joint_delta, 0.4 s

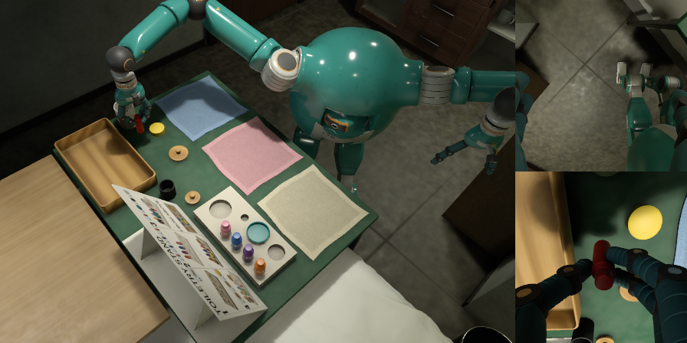R joints 102 141 -91 93 -68 81 14, 238 -674 125, 0 0 -100, -76 65 -1, 12, tips 0 -15 145, 12 13 146, -12 15 146. L joints 142 108 -80 133 -57 101 -32, 331 301 223, 0 0 -100, 0 -100 0, 126, tips 0 75 145, 12 -74 147, -12 -74 147. Torso joints 356. Base. Camera 1049 -225 1057, -58 -3 -81, -13 99 5

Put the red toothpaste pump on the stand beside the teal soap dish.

R492474564625489498663488t500511495i500491497m500491497 L499500499501499499499500 B500500500
